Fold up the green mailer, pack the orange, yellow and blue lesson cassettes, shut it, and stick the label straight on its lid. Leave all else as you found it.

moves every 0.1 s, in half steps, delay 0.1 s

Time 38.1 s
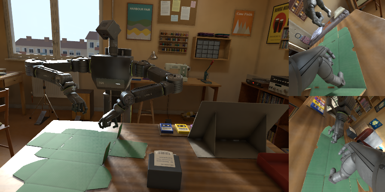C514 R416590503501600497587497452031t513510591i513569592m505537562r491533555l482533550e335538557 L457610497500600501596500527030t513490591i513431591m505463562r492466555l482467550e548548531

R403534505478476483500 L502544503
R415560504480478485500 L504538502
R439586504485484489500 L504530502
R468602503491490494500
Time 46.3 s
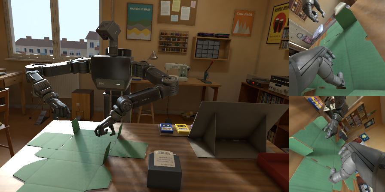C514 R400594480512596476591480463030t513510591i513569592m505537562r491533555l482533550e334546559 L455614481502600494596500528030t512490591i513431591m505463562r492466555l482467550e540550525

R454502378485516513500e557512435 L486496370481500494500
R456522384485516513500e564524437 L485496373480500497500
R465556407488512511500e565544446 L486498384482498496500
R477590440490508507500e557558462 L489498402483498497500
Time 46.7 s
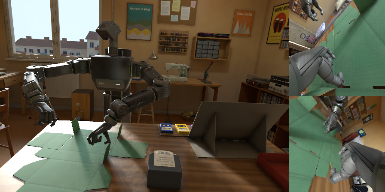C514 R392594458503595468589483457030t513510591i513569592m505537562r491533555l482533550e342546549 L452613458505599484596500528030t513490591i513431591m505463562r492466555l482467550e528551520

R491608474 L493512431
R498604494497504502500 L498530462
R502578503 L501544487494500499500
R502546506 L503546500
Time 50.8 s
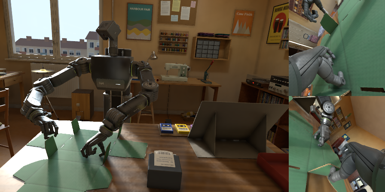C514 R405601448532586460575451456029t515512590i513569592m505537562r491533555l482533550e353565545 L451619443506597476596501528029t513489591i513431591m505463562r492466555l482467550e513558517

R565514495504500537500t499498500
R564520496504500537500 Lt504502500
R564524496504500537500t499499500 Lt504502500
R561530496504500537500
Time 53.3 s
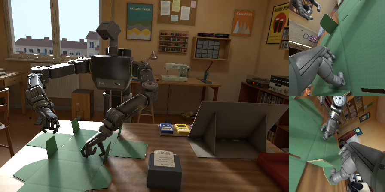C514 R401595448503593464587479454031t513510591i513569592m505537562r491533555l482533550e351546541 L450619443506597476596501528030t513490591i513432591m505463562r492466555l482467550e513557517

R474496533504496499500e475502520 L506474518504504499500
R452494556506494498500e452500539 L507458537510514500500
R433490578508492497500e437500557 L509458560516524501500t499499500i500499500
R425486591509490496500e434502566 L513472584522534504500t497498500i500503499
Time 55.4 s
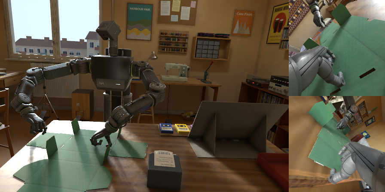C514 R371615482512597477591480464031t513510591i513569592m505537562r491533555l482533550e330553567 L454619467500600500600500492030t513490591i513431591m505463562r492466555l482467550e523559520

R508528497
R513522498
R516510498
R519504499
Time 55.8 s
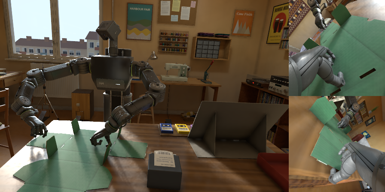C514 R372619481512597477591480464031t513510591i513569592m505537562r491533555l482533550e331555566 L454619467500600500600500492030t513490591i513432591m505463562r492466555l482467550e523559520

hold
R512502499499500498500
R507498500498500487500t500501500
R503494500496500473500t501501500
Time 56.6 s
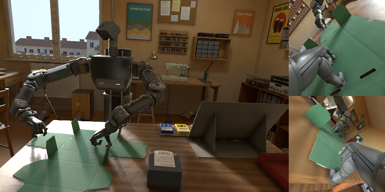C514 R373617481533591474584459465032t513508592i513569592m505537562r491533555l482533550e332561568 L454619467500600500600500492030t513490591i513432591m505463562r492466555l482467550e523559520

R503486500494502465500e521548502
R504486502496500471500t501504499e522542499
R506484501498500477500e518532494
R507482500497500482500t501504499e515526494
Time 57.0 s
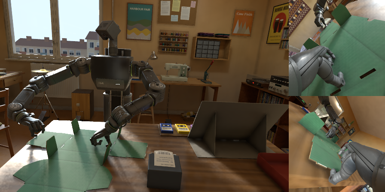C514 R373614481548583472576444466031t512509591i513569592m505537562r491533555l482533550e334567570 L454619467500600500600500492030t513490591i513432591m505463562r492466555l482467550e523559520

R510482500t501504498e511518495 Li499497501
R510480500e508512497
R512474499t501502499e505506497 Li499497502
R512470499e504504495
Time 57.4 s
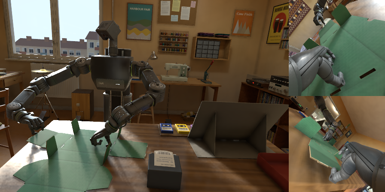C514 R374610481552581471573441466029t512512590i513569592m505537562r491533555l482533550e334568571 L454619467500600500600500492030t513490591i513432591m505463562r492466555l482467550e523559520

R514466500t502501499e503502498
R514464500
R522454499t501500500
R528446497
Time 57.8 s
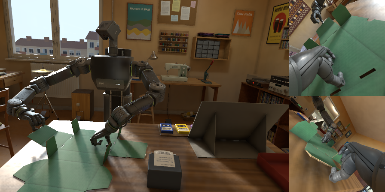C514 R375605481552581471573441466028t513512590i513569592m505537562r491533555l482533550e334568572 L454619467500600500600500492030t513490591i513432591m505463562r492466555l482467550e523559520

R538438498t501499500 Li499496501
R544436496t502499500
R553438494t502499500
R561444493502500503500t502499500
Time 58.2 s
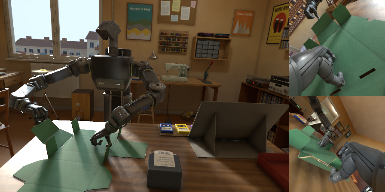C514 R382593480552581471573441466029t513511590i513569592m505537562r491533555l482533550e332564571 L454619467500600500600500492030t513490591i513432591m505463562r492466555l482467550e523559520

R570454492503500510500t501499500
R577466491503500518500t501499500
R580478492502500523500e511472460
R580488492501500526500t500499500e515470455 Lt501500501
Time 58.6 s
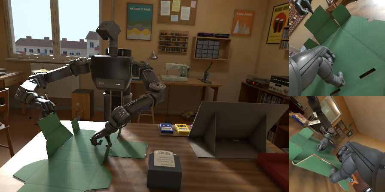C514 R393587478545585472578448465030t514510591i513569592m505537562r491533555l482533550e332560567 L454619467500600500600500492030t513490591i513432591m505463562r492466555l482467550e523559520

R582496491503500528500 Li499496502
R585500488504500529500
R586508490505500531500
R586516490503500532500 Lt500501501
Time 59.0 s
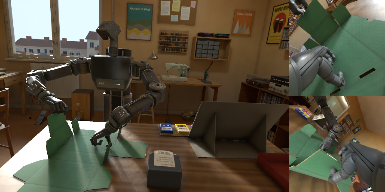C514 R406587477530592474585462465031t513509591i513569592m505537562r491534555l482533550e336554558 L454619467500600500600500492030t513489591i513431591m505463562r492466555l482467550e523559520

R582528491503500532500
R570532492504502529500 Lt500501500
R537512496503502522500t500502499
R497482502r500500501e499478496
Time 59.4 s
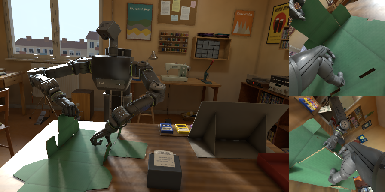C514 R417590475513596476591478464031t513509591i513569592m505537562r491534554l482533550e343550549 L454619467500600500600500492030t513490591i513431591m505463562r492466555l482467550e523559520

R460454506e478476518
R438434510e468476530
R428432512e467478533
R425440512e468482535
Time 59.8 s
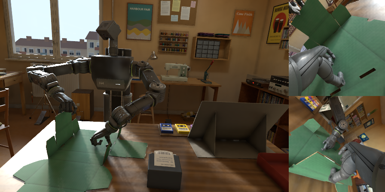C514 R408581476512596476591480463029t513511590i513569592m505537562r491534555l482533551e338545553 L454619467500600500600500492030t513490591i513432591m505463562r492466555l482467550e523559520

R444460508e479488525
R471480504t500499500
hold
Li499495501
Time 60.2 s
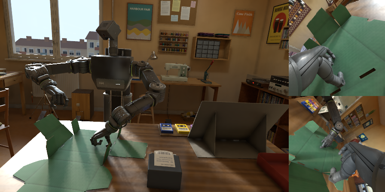C514 R401576477512596476591480463030t513510591i513569592m505537562r491534555l482533551e335543557 L454619467500600500600500492030t513490591i513432591m505463562r492466555l482467550e523559520

R503500500
hold
L501502504t502507505i499489506
L499480506t502514510i500481511
L482464513t501517513i500481512
L457462529i502490509
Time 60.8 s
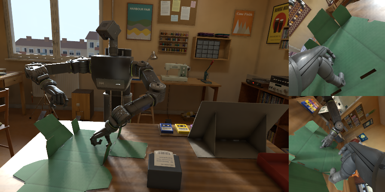C514 R401576477512596476591480463030t513510591i513569592m505537562r491534555l482533551e335543557 L453617468499600500600501492044t514498598i512421600m505463562r492466555l482467550e524558520

L432464539t499503504i502503504
L420472547t499498501i500506502e456484483
L425480546
L435486539t499499500
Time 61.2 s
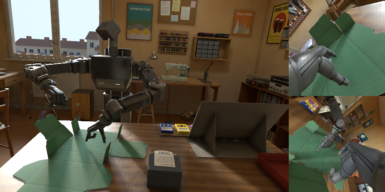C514 R401576477512596476591480463030t513510591i513569592m505537562r491534555l482533551e335543557 L444612472500600500600500492053t513505605i514417606m505463562r492466555l482467550e522556519

L454502528
L476528517
L493546510
L501548504
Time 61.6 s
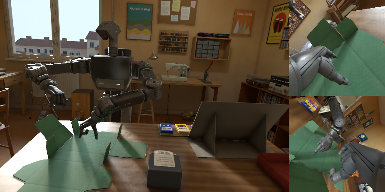C514 R401576477512596476591480463030t513510591i513569592m505537562r491534555l482533551e335543557 L435613477500600500600500492050t513504605i513420607m505463562r492466555l482467550e517556518

L502534503
L502520503i500497499
Lt500494501i500499500
Lt501488502i501504501m500500498r500500498l500500498
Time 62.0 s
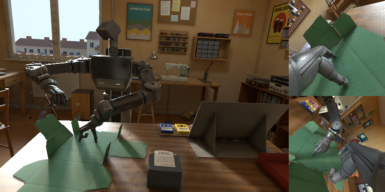C514 R401576478512596476591480463030t513510591i513569592m505537562r491534555l482533551e335543557 L434616478499600500600501492051t512506604i512421607m505463562r492466555l482467550e516558518

Lt501482502i501510501m500500497
Lr500500497l501500498
R503502505500498500500t500502500i500497500 Lm500500497l501499498
R509510526504494499500t500505500i500495500 Lr500500498
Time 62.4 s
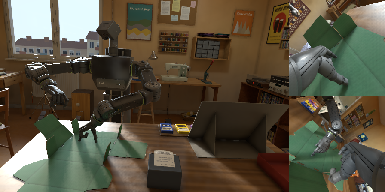C514 R401576478512596476591480463030t513510591i513569592m505537562r491534555l482533551e335543557 L434616478499600500600501492050t512504605i512420606m505463559r492466553l482467548e516558518

R516516553507488500500i501495500 Lt500485501i500510501m500500497r500500498l500500498
R524524581510482500500t501505500i501495500 Lt500487501i500508501r500500498l500500498
R528530598512478499500i501495500 Lt500488501i500507501m500500497r500500498
R532534607514476500500i500495500 Lt500490501i500506501r500500498l500500498
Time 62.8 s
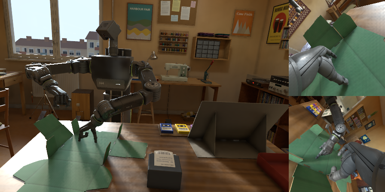C514 R403578485513597480593480468023t513515591i514563592m505537562r491534555l482533551e333544559 L434616478499600500600501492050t512504604i512420606m505463557r492466551l482467546e516558518

R533534612514474500500t500501500i500495500e482510533 Lt500492502i500504501m500500498r500499498l500499498
R533536612514474500500t500502500i501495500e483508532 Lt500494501i500502500m500499499l500499499
R532542607514474500500t500503500i501495500e487508526 Lt500495501i500501500m500500501r500499500l500499501
R529560595514478500500t501504500i501495500e492522523 Lt500492501i500504500r500499501
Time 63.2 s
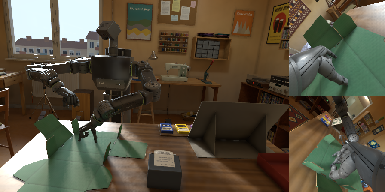C514 R409584505516598490597482481016t514518591i515556592m505537562r491534555l482533551e329546567 L434616478499600500600501492050t512504604i512420606m505463554r492465548l482466544e516558518

R523580577512482499500t500504500i500495500e497530517 Lt501490501i501505501m500500501
R516598550509488499500t500504500i500495500 Lt500492501i500503501r500499500
R509604526t500504500i500495500 Lt500494501i500502500
R505596511t501504500i501495500 Lt500496501i500501500m500500501r500500501l500501500
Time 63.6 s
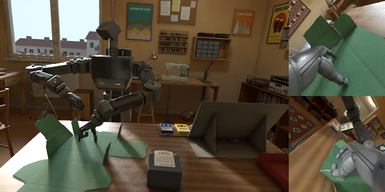C514 R412597517517598497598483490009t514523591i515551592m505537562r491534555l482533551e329551569 L434616478499600500600501492050t512504604i512420606m505463555r492464549l482465545e516558518

R503580505t501504500i501495500 Li501500500m500500502r500501502l500501501
R503552500t500504500i501495500 Lt500497501i500499500m500500503l500501502
Rt500504499i501495499 Lr500501502
Rt500504499i500497499 Lm500500502l501500502
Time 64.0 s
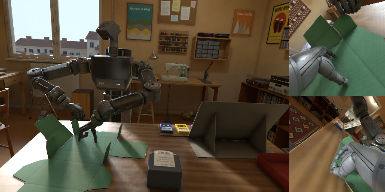C514 R412609518518598498598482490002t515527591i516546592m505537562r491534555l482533550e330555569 L434616477499600500600501492050t512505604i513420606m505463557r492465551l482466546e516558518

Rt500504500l500500501 Lt500494501i500502500l501500501
Rt500504500 Lt501492501i501504501m500500499r500500499l500500499
Rt500504500 Lt501491501i501505501m500500497r500499498l500500498
R506508501503498500500t500505500 Lt501492501i501504501
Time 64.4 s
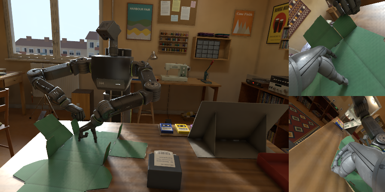C514 R412609518517598497598482490000t515532591i516543591m505537562r491534555l482533548e330555569 L434616478499600500600501492050t512504605i512420606m505463558r492466552l482467547e516558518

R508508501t500505500i500499500 Lr499499498l500499498
R508510497506498501500t500502499i500497499 Lt500493501i500503500
R505504489t501502498i501496498m500500498r500500498l500501499 Lt500494501i500502500
R503502483m500500497 Lr500500501
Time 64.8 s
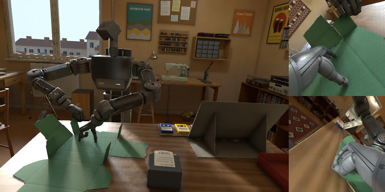C514 R413610518517599499598483491000t514534591i516543592m505537562r491534556l482533550e331556568 L434616477499600500600501492050t513504604i513420606m505463556r491465549l482466545e516558518

R500500480r500500497l500500498 Lt500495501i500501500m500500501l501501501
R500494480t500503499m500500497l500500498 Lt500496501i500500501m500500502r500501502l501501502
R499484478r500500498 Lt500497501i500499500r500501502
R500474476r500501498 Lm500500502r500501502l500500502
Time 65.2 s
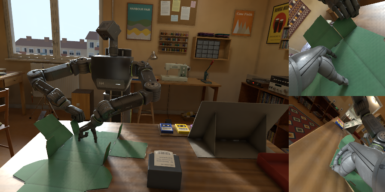C514 R413610515517599500598483491000t515533591i516542591m505537559r491534553l482533548e332557566 L434616477499600500600501492050t512504604i513420606m505463557r491465550l482466546e516558518

R499470471t500502498 Lt500496501i500501500m500500502
R498468462 Lt500491501i500505501m500501500
R496468456i500498498 Lm500500498r500499498l500500498
R496470449t499503498i501497498m500500498r500500499l501501498e515490472 Lr500500498
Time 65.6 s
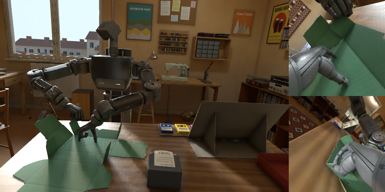C514 R412606511517599500598483491000t516533590i516542591m505537558r492535551l482533547e333555564 L434616478499600500600501492050t512504605i512420606m505463559r491466552l482466547e516558518

R495476445t498505497i501496497m500500499l501501499e518494470 Lt501491501m500500497r500500498
R494482440t499511493i502490493e521496468 Lm500500498r500500498l500499498
R495490437t500516489i503485488m500500499r500501499l500500499e526502464
R493498439m500500498r500501498l500500498e527504466 Lt501492501i501504500r500499499
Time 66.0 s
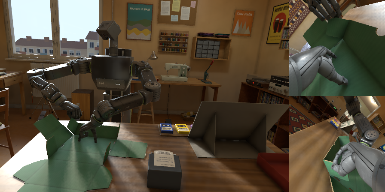C514 R411600503517599500598483491000t518534589i517543591m505537557r492535550l482534545e335554559 L434616478499600500600501492050t512504604i512420606m505463556r492466550l482466545e516558518

R494506440t500513491i503487490 Lt501493501
R494514443t499508495i502491494m500500498r500501498l500501498 Lt501494501i501503500l501500501
R496520446t498503498i501496497m500500498r500501498 Lt501495501i501502501m500500501r500500501
R495524452t498499500i501500500m500500498l500501498 Lt501496501i501501501m500500502r500500502l501501502
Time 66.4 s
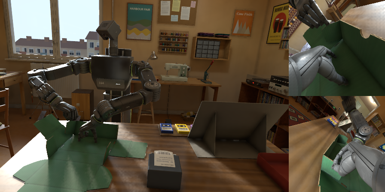C514 R410599492517599500598483491000t517535589i516542590m505537554r492536548l482535543e341554553 L434616478499600500600501492050t512504604i512420605m505463555r492465549l482466544e516558518

R497526461t498498500m500501499l501500500 Lt501497501m500500503r500501502l500501502
R499518481t499501500i501497499m500500502r500499502l501499502 Li501500500m500500503r500501502l500501502
R503504510t500508496i501491494 Lr500501502
R506492540t502513492i503486489r500499501 Lt500494501i500503500r500500501
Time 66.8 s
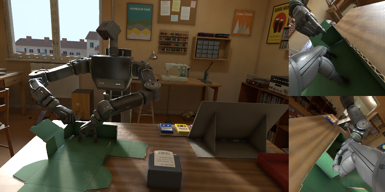C514 R409602486517599500598483491000t516534587i517543590m505537554r492536548l482534543e343555550 L434616477499600500600501492050t512504605i512420606m505463558r492466552l482467547e516558518

R510488562t502513491m500500499r500500499l500501500 Lm500500499
R509488572t501509495i502491494m500500498r500501498l500500498e463490538 Lt500495501r500499499l500500499
R511490573t501504498i502495497m500500498l500500498e465488540 Lt500496501i500501501
R509470565t500499500i501500500m500500498r500501498l500500498 Li501500500
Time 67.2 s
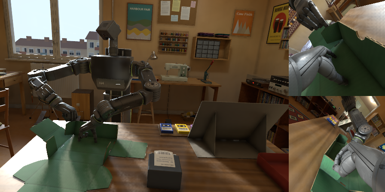C514 R410599496517599499598483491000t515534588i516542590m505537554r492536548l482535543e337553556 L434616478499600500600501492050t512504604i512420606m505463558r492465552l482467547e516558518

R508432546t499497501i499501501m500501499l500501500 Lt501497500m500500501r500500501l500500501
R505418528t499498501i497502501m500500501r500499501l500500501 Lt501493501i501504500
R505440514m500500503r500499503l500499503 Lt501486502i501509501m500500499r500500499l501500500
Rt501507497i501494496m500499504r500499503 Lt501481502i501514501m500500498r500500498l501499498
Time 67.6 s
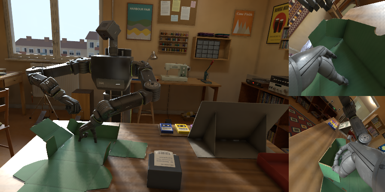C514 R411591503517599499598483491000t515532589i517544590m505538552r492536547l482535542e334549559 L434616477500600500600500492050t512505604i512421607m505463558r492465552l482467547e516558518

R504494502t502514492i502487491m500500502 Lt501482502i501513501m500500497
Rt503516490i502486489m500500499r499500499l500501500 Lt501482501i501512500r500500498
Rt502510494i500492494m500500498r499500498l501501498 Lt501481501i501512500m500500498r500500498l500500498
R501502494t502505497i500495497m500500498
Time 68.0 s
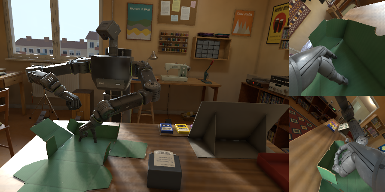C514 R411587503517599499598483491000t513534588i517542589m505537555r491535549l482534545e334548560 L434616477499600500600501492048t512504605i512424607m505463556r492465550l482466545e516558518

R498502470495506503500t502500500i501500500m500500498r500501498l500501498 Lt501483501i501511500m500500498r500499498
R493504439492514506500t501498501i500501501m500501498 Lt501485501i501509500m500499498l500499499
R491504408486520508500i500501501m500500501r500500501l500500501e524496465 Lt501487501i501507500
R487504389483524510500m500500503r500499502l501499502e531494458 Lt501489501i501505500r499499499
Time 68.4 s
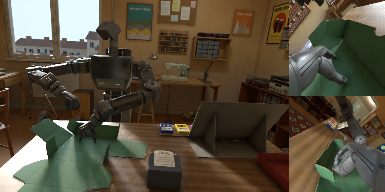C514 R411587499516599497598484488000t514533588i517543590m505537553r491536547l482535542e335548558 L434616478499600500600501492045t512502605i512425607m505463554r492464548l482466543e516558518

R487504379481528511500t501503498i501497498m500499504r500499503l501499503e536494454 Lt501490501i501504500
R485504376481528511500t502510494i502491493m500500502e542498453 Lt501491501i501503500
R484506374481528511500t503516489i503486488m500501500r500500501l500500501e547500452 Li501503500
R484504374478528511500t502511494i502491493m500500498r500501498l500500498e552498448 Lt501492501i501502500
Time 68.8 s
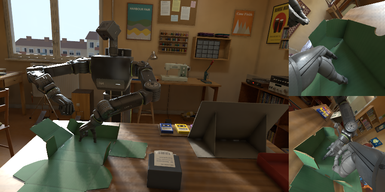C514 R407588477508599485596488474000t514534588i517542590m505537556r491535550l482534545e343547549 L434616477499600500600501492046t512502605i512425607m505462553r491464547l482465543e516558518

R485506373478530511500t502505498i501495497m500500498
R487506374479530512500t501500500i501500500m500500498 Li501502500
R487506374479530512500t501498501i501501501m500501498r500501498l500501499 Li501502500
R486510377479528512500m500501500r500499500l500500501 Li501502500
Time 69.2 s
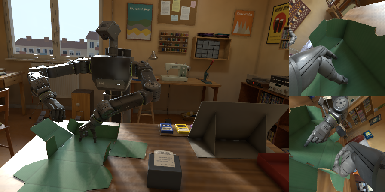C514 R405588458501597475592490462000t514534588i517542590m505537554r491536548l482534543e349546542 L434616477499600500600501492046t512502605i512425607m505462553r491464547l482465543e516558518

R488530386481526511500m500500502r500499502
R489554402483524510500t501506497i501495496m500499503r500499503l501499502
R492582434486518508500t502513492i502489491r500500501
R496600466t503515490i502487489m500500499l501500500
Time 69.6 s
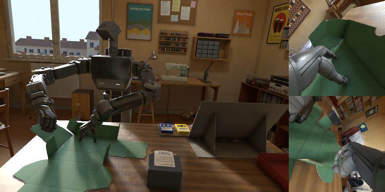C514 R401594437490594466585491449000t515534588i519542590m505537555r492535550l482534545e366550533 L434616477499600500600501492046t512502605i512425607m505462553r491464547l482465543e516558518

R499600491t502510494i500492494m500500498r500501498l500501498
R501588502t502505497i501496497
R502558506t502499500i501500500m500500498r500501498
Rt501498501i500502501m500501498
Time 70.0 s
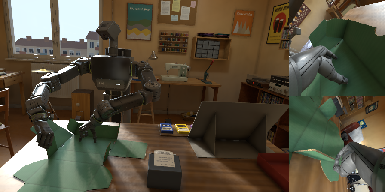C514 R401607433488592464584490446000t514534588i517542590m505537554r492536548l482535543e371556532 L434616477499600500600501492046t512502605i512425607m505462553r491464547l482465543e516558518

Rt500498501m500500501r500500501l500500501
Rm500500503r500499502l500499502
Rt501506497i501494496r500499503
Rt502513492i502488491r500499501
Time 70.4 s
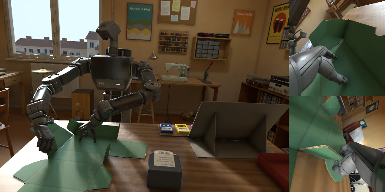C514 R401611433488592463584490446000t514532589i517544590m505537554r492536548l482535544e372558532 L434616477499600500600501492046t512502605i512425607m505462553r491464547l482465543e516558518

Rt503515490i502486489m500500499r500500499l501500500
R503498505t502510494i499492495m500500498l501501498
R506492505t502505497i500495497r500501498
R509488506498502501500t502499500i501500500m500500498r500501498e502490496
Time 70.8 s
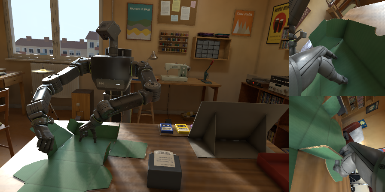C514 R401611433488592463584490446000t513535588i516542590m505537554r492535549l482534544e372558532 L434616477499600500600501492046t512502605i512425607m505462553r491464547l482465543e516558518

R509488513t502498501i501501501m500501498l499501499
R508492519m500500501r500500501l500500501
R506496523m500500503r500499502l500499502
R506498523t501506497i501494496m500499504r500499503l501499503
